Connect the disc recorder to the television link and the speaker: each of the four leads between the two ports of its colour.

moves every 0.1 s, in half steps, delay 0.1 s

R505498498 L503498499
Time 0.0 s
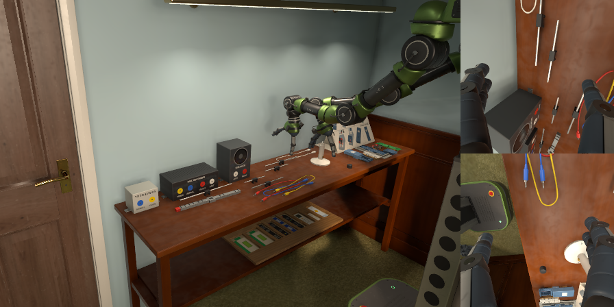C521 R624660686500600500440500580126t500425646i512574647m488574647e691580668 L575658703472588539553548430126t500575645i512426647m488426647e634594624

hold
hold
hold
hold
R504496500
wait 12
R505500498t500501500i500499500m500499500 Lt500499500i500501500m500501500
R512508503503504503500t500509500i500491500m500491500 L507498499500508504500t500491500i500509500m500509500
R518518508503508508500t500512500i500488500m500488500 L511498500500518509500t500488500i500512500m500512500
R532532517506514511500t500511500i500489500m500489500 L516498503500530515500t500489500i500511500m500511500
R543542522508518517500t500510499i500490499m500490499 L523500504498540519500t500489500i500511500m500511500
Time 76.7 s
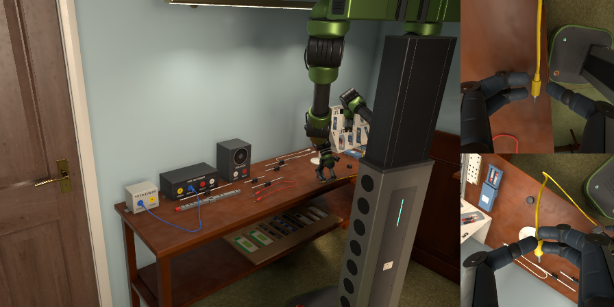C521 R663640710517597519473523407001t500492626i512509630m488511630e689619612 L630700673502600496543496410020t500519630i512482630m488481631e598608617

L498514499
L500514500
L499514497
L499514497
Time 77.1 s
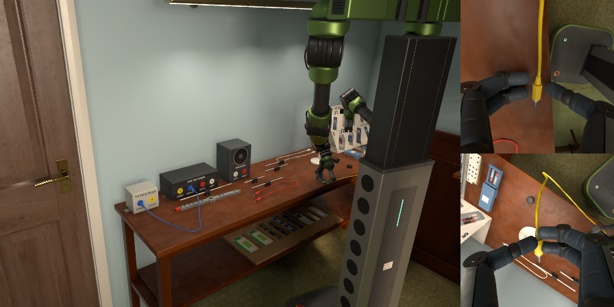C521 R663640710517597519473523407001t500492626i512509630m488511630e689619612 L630702674502600496543496410020t500519629i512482630m488482631e598607619

L499498497
Lm500500501
hold
hold
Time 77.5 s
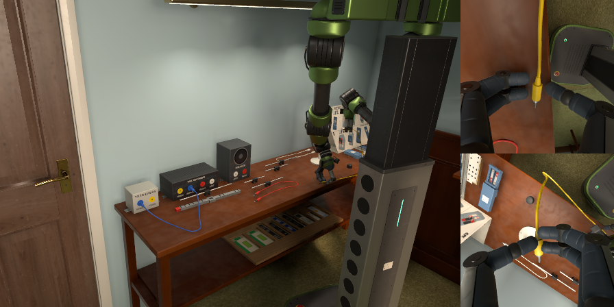C521 R663640710517597519473523407001t500492626i512509630m488511630e689619612 L630702674502600496543496410020t500519629i512482630m488482630e598606619

hold
hold
hold
Lt500496500i500504500m500505500
Lt500495500i500505500
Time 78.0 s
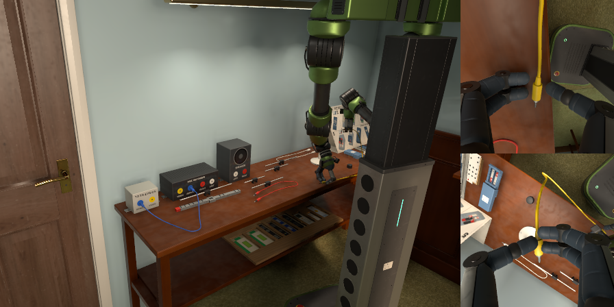C521 R663640710517597519473523407001t500492626i512509630m488511630e689619612 L630702674502600496543496410020t500519630i512482630m488482631e598607619

Lt500495500m500505500
Lt500495500i500505500m500505500
Lt500495500i500505500m500505500
Lt500495500i500505500m500505500
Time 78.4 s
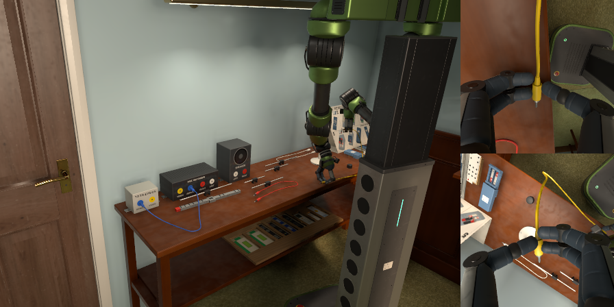C521 R663640710517597519473523407001t500492626i512509630m488511630e689619612 L630702674502600496543496410008t500513630i512488631m488488631e598607619

Lt500501500i500502500m500500499
Lt500489493i500508496m500509495
Lt500480484i500515490m500517489
Lt500474477i500521486m500522485
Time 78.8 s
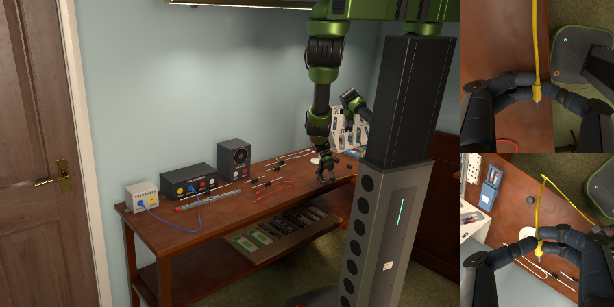C521 R663640710517597519473523407001t500492626i512509630m488511630e689619612 L630702674502600496543496410004t500511629i512490631m488489631e598607619

Lt500476479i500520486
Lt500479482
Lt500480483
hold
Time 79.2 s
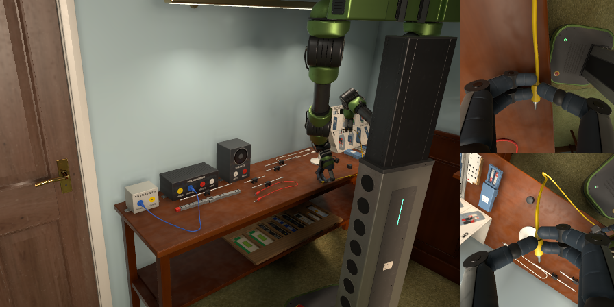C521 R663640710517597519473523407001t500492626i512509630m488511630e689619612 L630702674502600496543496410001t500508626i512491630m488489631e598607619

hold
R501492498501504503500 L502486496
R501486498500508504500 L502470496
R503482499501512507500 L498452499503500499500
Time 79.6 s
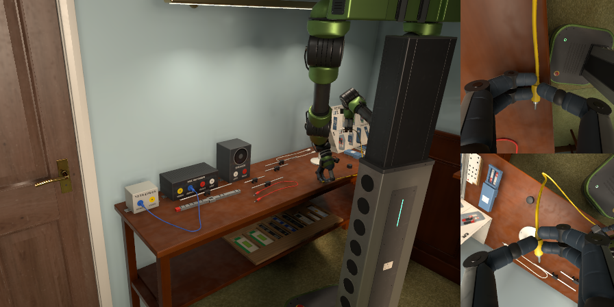C521 R663640710517597519471523407001t500492626i512509630m488511630e689619612 L630701674502600496543496410001t500508626i512491630m488489631e598607619

R507480499500514509500 L493442497507500499500
R511480500500514509500 L486434496516502499500
R515480500501514507500 L479426493523502497500
R519480502501516507500 L472422489532504497500
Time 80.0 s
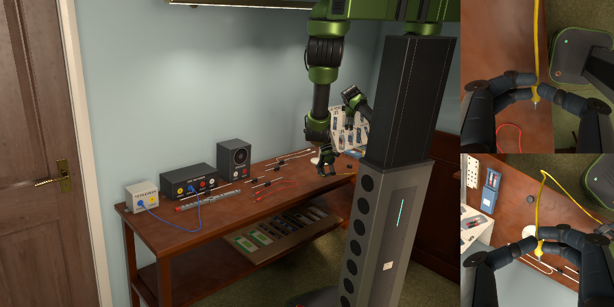C521 R664637710513597518463522410001t500492626i512509630m488511630e688619613 L629692674502600501543500410001t500508626i512491630m488489631e596611611

R524480504501516507500 L466418489538508498500
R534478507501518507500 L456416486547516499500
R542478510500520509500 L444414483552526502500
R547478513502524510500 L430412479555538505500
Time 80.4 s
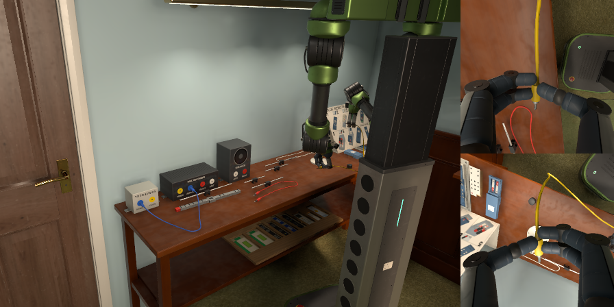C521 R669633711511598518454521414001t500492626i512509630m488511630e687619615 L623679673505597523537520409001t500508626i512491630m488489631e590616595

R548482511501526512500 L419412476555548510500
R540490505502528514500 L407418473550556516500
R527500499501528516500 L400426470544560524500
R507514490500528520500 L390434467535562529500
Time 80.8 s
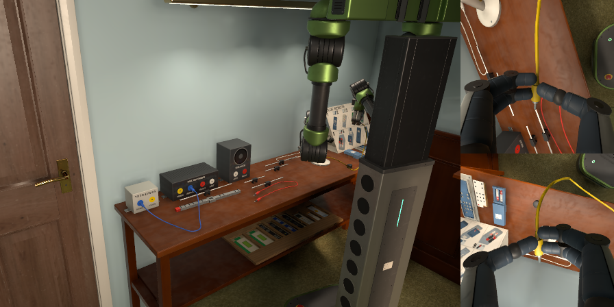C521 R676631713506598517441517421001t500492626i512509630m488511630e686619617 L609665670511586549511548413001t500508626i512491630m488489631e585619576

R490524482501528522500 L384442465526564534500
R473536472500530524500 L379448462516564538500
R461542465499530526500 L379454461506562540500
R452548461497530527500 L378456460499560541500
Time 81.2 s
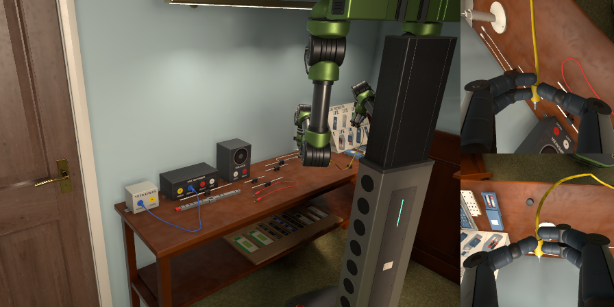C521 R673636710496598517427509432001t500492626i512509630m488511630e687619615 L591655665515581557472559424001t500508626i512491630m488489631e584618563

R447550458497530527500 L378456460494560543500
R443554456496530529500 L376456459487560543500
R441554456496530529500 L379456458482558545500
R445550457497528527500 L386460461481552542500
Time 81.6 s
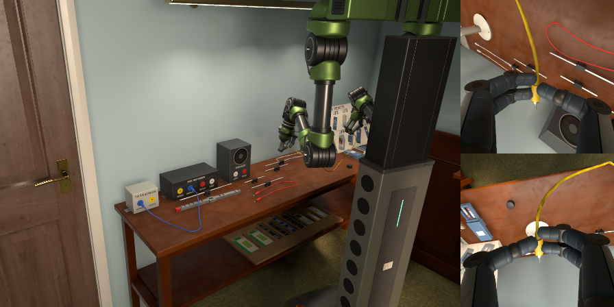C521 R664644704484597517416496446001t500492626i512509630m488511630e689618610 L571648659515586549435546439001t500508626i512491630m488489631e586618560

R449546462498524523500 L399464465483546538500
R460536467498520519500 L418470472484538530500
R470528473498514514500 L439476479487528523500
R483516484498508510500 L462486487491518516500
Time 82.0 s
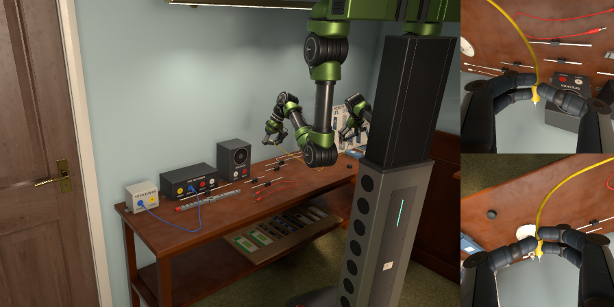C521 R656651698474595519411484458001t500492626i512509630m488511630e692618606 L555642653508592538414526456001t500508626i512491630m488489631e588618563

hold
hold
hold
hold
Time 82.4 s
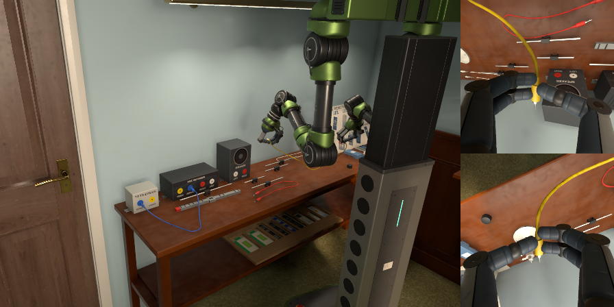C521 R654653697472594519410481460001t500492626i512509630m488511630e693618605 L551641652506594535411521460001t500508626i512491630m488489631e588618564

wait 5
B500502500
B499506502
B499513503
B498520505
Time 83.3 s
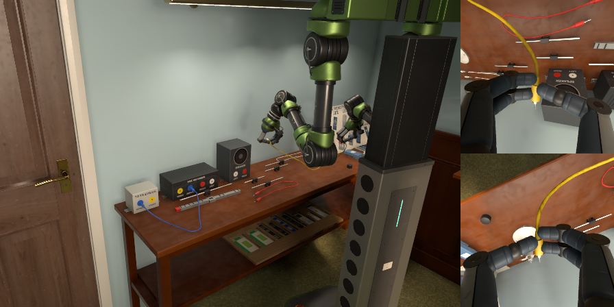C521 R653653697471594519410481460001t500492626i512509630m488511630e692618604 L550641652505594535411520460001t500508626i512491630m488489631e587618563

B497527507
B497533508
B496539509
B495544511
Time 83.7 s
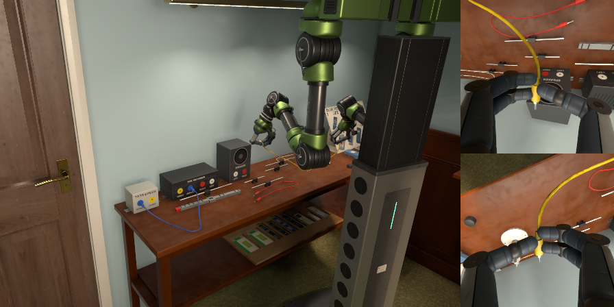C521 R641653691471594518411481458001t500492626i512509630m488511630e681618600 L539641645505594535412520458001t500508626i512491630m488489631e577618557

B495549513
B495553514
B494557514
B493561515
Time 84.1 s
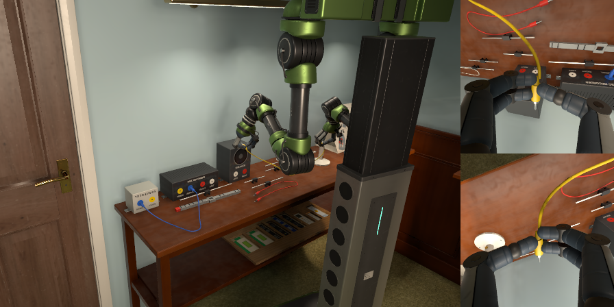C521 R618653681470594517413481455001t500492626i512509630m488511630e662618591 L518641630503594535413520455001t500508626i512491630m488489631e560618544

B493564516
B493566517
B493567517
B493568517
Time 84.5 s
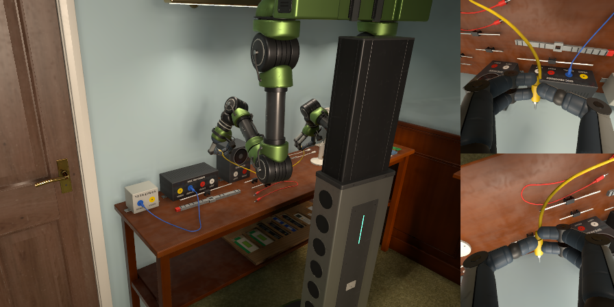C521 R589653665470594516415481451001t500492626i512509630m488511630e637618577 L491641610502594535416520450001t500508626i512491630m488489631e537618525

L501498498 B493568517
B493567517
B493566517
B493564516
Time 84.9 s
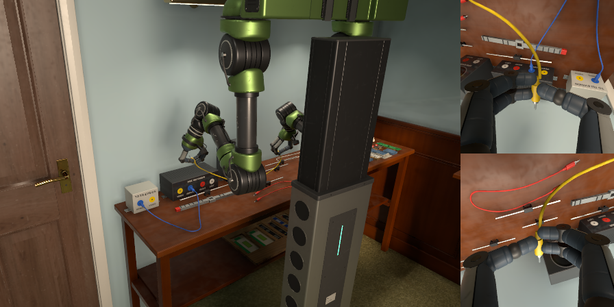C521 R558653647469594514418481446001t500492626i512509630m488511630e611618562 L463641586500594535418521446001t500508626i512491630m488489631e514618505

B493561515
B494557514
B495553514
B495549513
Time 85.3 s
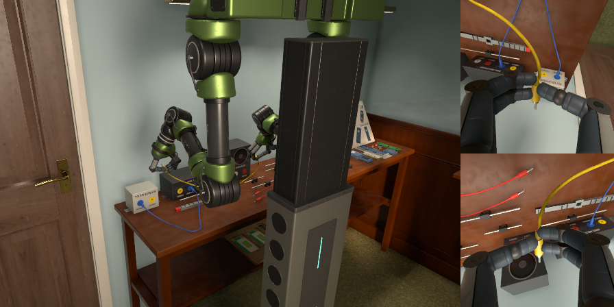C521 R531653629468594513420481442001t500492626i512509630m488511630e588618547 L439641564499593536421521442001t500508626i512491630m488489631e494618485

B495545511
B496539509
B497533508
B497527507
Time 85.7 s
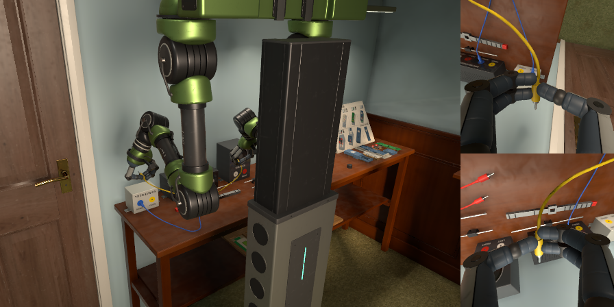C521 R512653615468594512422481440001t500492626i512509630m488511630e571618535 L422641547497593535423521440001t500508626i512491630m488489631e479618470

B498520505
B499513503
B500507502
hold
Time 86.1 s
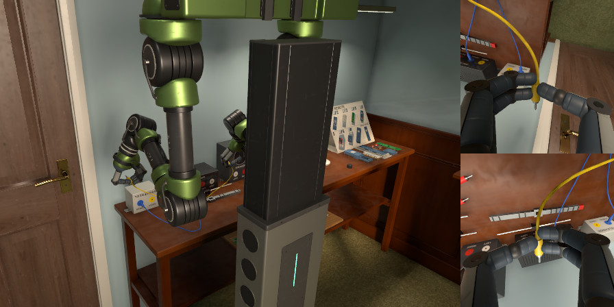C521 R503653608468594511423481438001t500492626i512509630m488511630e564618529 L414641538497593535424521438001t500508626i512491630m488489631e473618463

R504500502
hold
hold
hold
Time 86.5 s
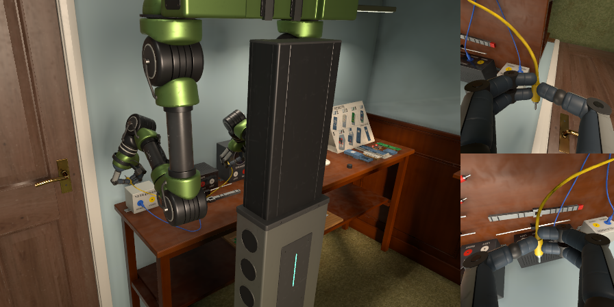C521 R503653608468594511424481438001t500492626i512509630m488511630e563618529 L414641539497594535424520438001t500508626i512491630m488489631e473618462

R497498497 L500498496
R480500495496498498500 L497488497497500507500
R460504497494498495500 L495476496493498515500
R430508495489496491500 L491458496487496523500
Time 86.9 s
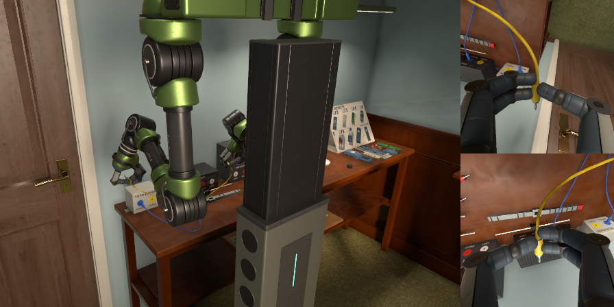C521 R502653608468594510424481438001t500492626i512509630m488511630e563618530 L414641538496594535424520438001t500508626i512491630m488489631e472618462

R404512494486496487500 L485444493483494532500
R379516491483494484500 L482430492480494539500
R360520489480494480500 L481422489479492546500
R356530487481494478500 L482418487478492547500
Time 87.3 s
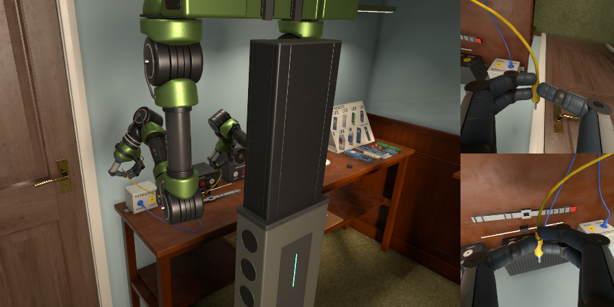C521 R488655607474596503424481438001t500492626i512509630m488511630e553619540 L411633537480594527424502435001t500508626i512491630m488489631e470619464

R362540490483496479500 L482420485479490546500
R383562495486496483500 L487430485482492540500
R406582503489498486500 L492442488485492533500
R433602511492498490500 L496454489488494525500
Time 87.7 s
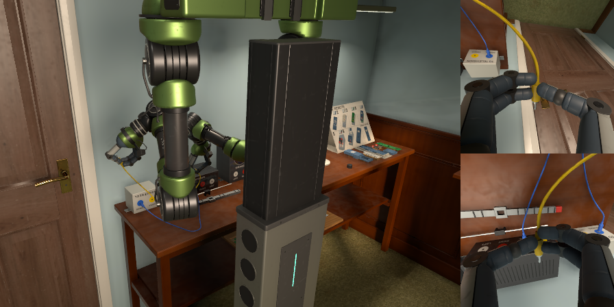C521 R465662606486599493423484438001t500492626i512509630m488511630e532616553 L407620535455588514430475433001t500508626i512491630m488489631e468619468

R452614518 L499464493491494520500
R469612519499500497500 L498472495493496515500
R482602516 L500480496496498509500
R492580512 L500486496498498505500
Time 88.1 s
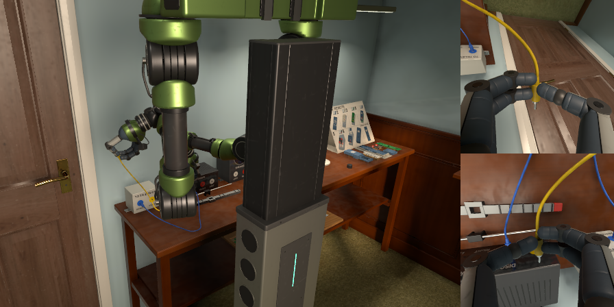C521 R455680609491599489423486438001t500492626i512509630m488511630e520611560 L406614534444582508436463433001t500508626i512491630m488489631e467619470

R497560507 L502490496
R500536504 L502494496498500504500
hold
hold
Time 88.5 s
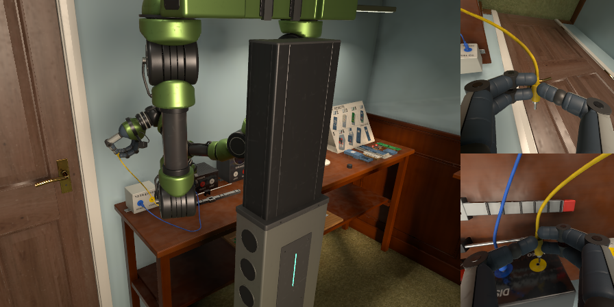C521 R454691610491599489423486438001t500492626i512509630m488511630e516608562 L406612533442581506438461433001t500508626i512491630m488489631e467619470

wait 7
R502500501
hold
R504502502
R504502502
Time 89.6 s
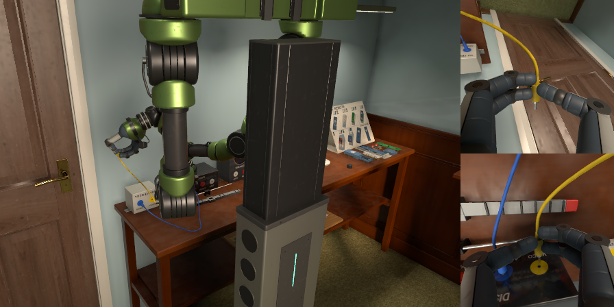C521 R454692611491599489423486438001t500492626i512509630m488511630e516608563 L406612533441581506438460433001t500508626i512491630m488489631e467619470

R501502503
R498502505
R495500506
R494498508
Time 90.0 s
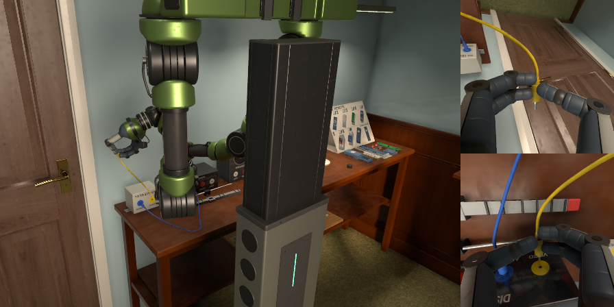C521 R454693611491599489423486438001t500492626i512509630m488511630e516608563 L406612533441581506438460433001t500508626i512491630m488489631e467619470

R493498510
R493498510
R493498510
R494498508501500503500 L503498499
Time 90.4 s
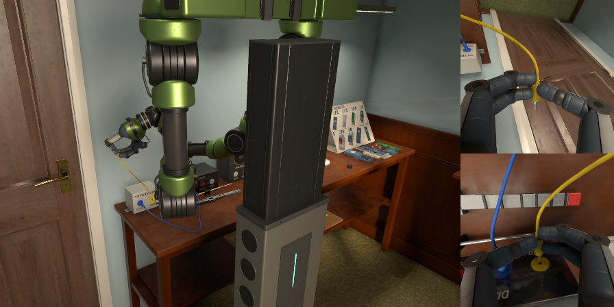C521 R453693613491599489423486438001t500492626i512509630m488511630e514606565 L406612533441581506438460433001t500508626i512491630m488489631e467619470

R494498508503500503500
hold
hold
hold
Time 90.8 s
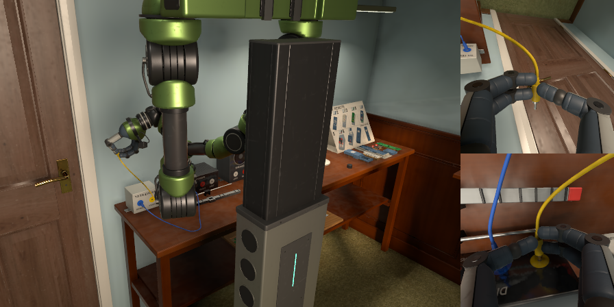C521 R452693614490599490423486438001t500492626i512509630m488511631e513606565 L406612533441581506438460433001t500508626i512491630m488489631e467619470

hold
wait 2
R498498504502500501500
R497498507505500502500
R491496516510496507500
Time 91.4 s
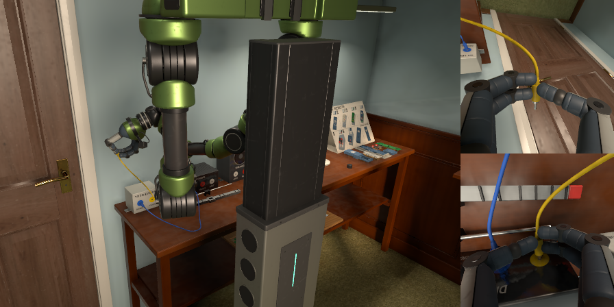C521 R451693615490599491423486437001t500492626i512509630m488511631e513606566 L406612533441581506438460433001t500508626i512491630m488489631e467619470

R484494521511494509500
R479492528511494509500
R474490532
R477492531
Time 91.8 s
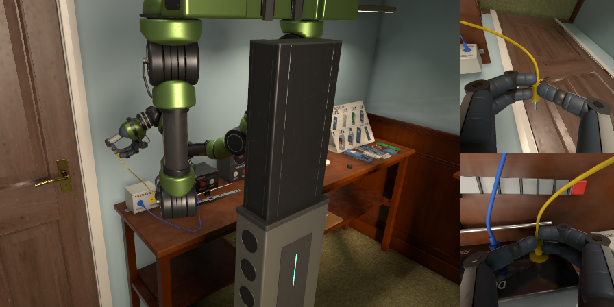C521 R451693616487599495426487435001t500492626i512509630m488511631e514606565 L406611533441581506438460433001t500508626i512491630m488489631e467619470

hold
R478492529
R479492526
R489496515
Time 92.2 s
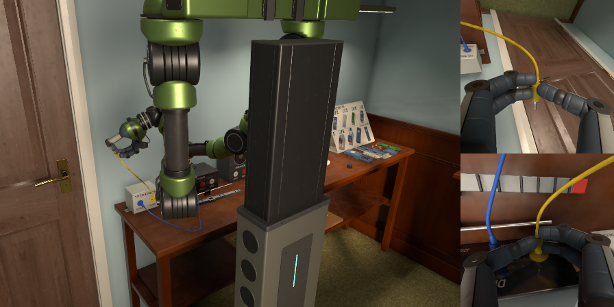C521 R450693616487599496426487434002t500492626i512510630m488511631e513606565 L407611532441581507438460433001t500508626i512491630m488489631e467619470

R498498504
R499498502
hold
hold
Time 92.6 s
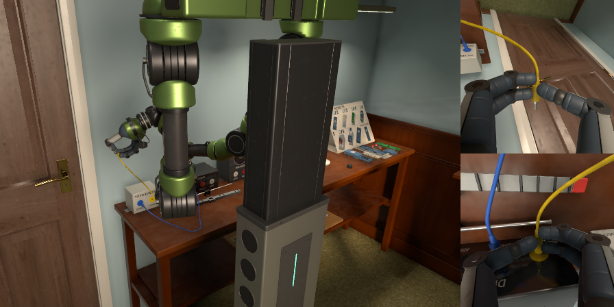C521 R450693616486599497426487434002t500492626i512510630m488511631e515607564 L406612533441581506438460433001t500508626i512491630m488489631e467619470

hold
R498498504
hold
R499498502t500518485i500483489m500481487
R502498501t500508494i500492495m500491493
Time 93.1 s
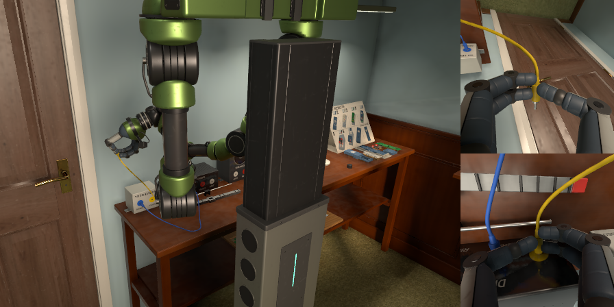C521 R450693616485599497426487434002t500492626i512510630m488511631e515607564 L406612533441581506438460433001t500508626i512491630m488489631e467619470

R503498499t500494501i500504499m500502498
Rt500489503i500508501m500507500
R503498499t500488504i500510501m500508500
R503496497i500507502m500507501
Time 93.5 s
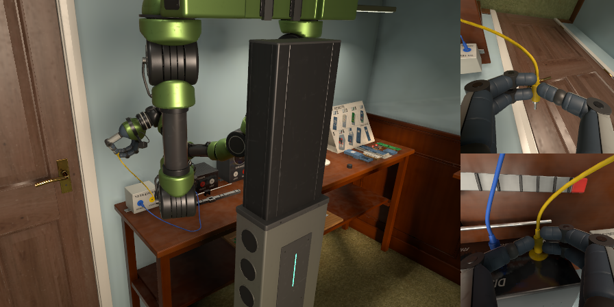C521 R450693616485599497426487434012t500485628i512514630m488514630e515608563 L406612533441581506438460433001t500508626i512491630m488489631e467619470

Rt500497501i500503501m500503500
R502492496m500500501
R501486498t500501500m500499500 L508506501502502496500
R500474500 L520522509501508492500
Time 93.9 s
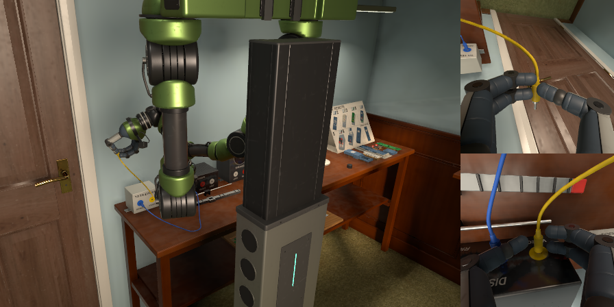C521 R450692616485599497426487434022t500480630i512519631m488519631e516608563 L406612533441581506438460433001t500508626i512491630m488489631e467619470

R509460495 L536540518500516485500
R524442485499502497500 L549554527500522480500
R548426476498502495500 L565570536501526474500
R572412478497504492500 L581586544501530468500
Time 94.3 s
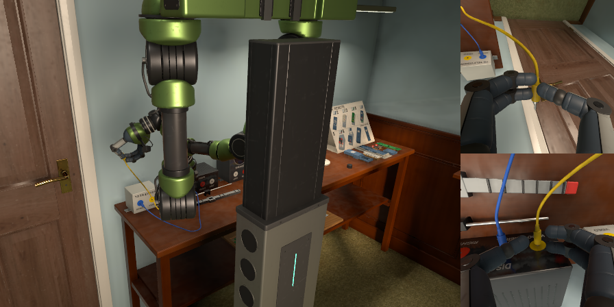C521 R452685615486599497426487434021t500481630i512519631m488518631e519610561 L412619537449585511429466439001t500508626i512491630m488489631e467619468

R592410487 L592600553500530461500
R602420502498506495500 L596608564498530455500
R608434518499506497500 L586612576497524454500
R611446531501506498500 L567614594493514453500
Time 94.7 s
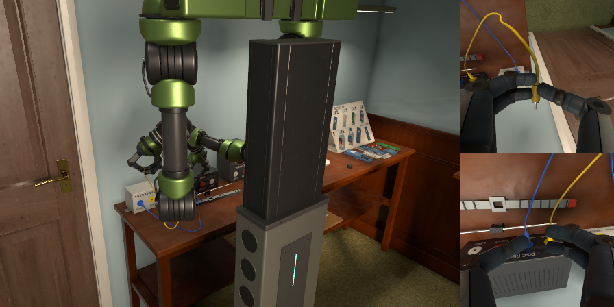C521 R466671613489599496424489436021t500481630i512519631m488518631e529614556 L427635546471594517414482452001t500508626i512491630m488489631e467619465

R611456537502506501500 L543610609489504456500
R605462539502506501500 L516604619487494457500
R599466538504506502500 L496596619487488461500
R590470534504506500500 L484588613485486465500
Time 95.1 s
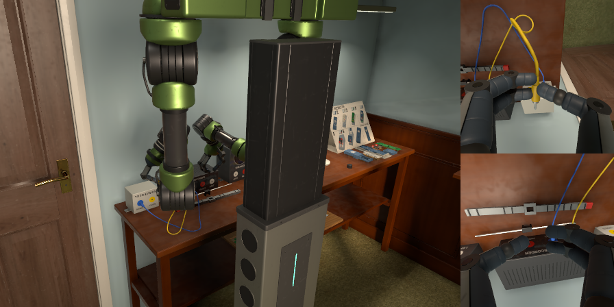C521 R484664620488599497422488439021t500481630i512519631m488518631e539617553 L434654564495599511411501454001t500508626i512491630m488489631e466619479

R585474530504504500500 L478584602486486472500
R580474527504504500500 L475582590487486475500
R576476526506504501500 L474588576489488480500
R572478526 L474596563493490486500
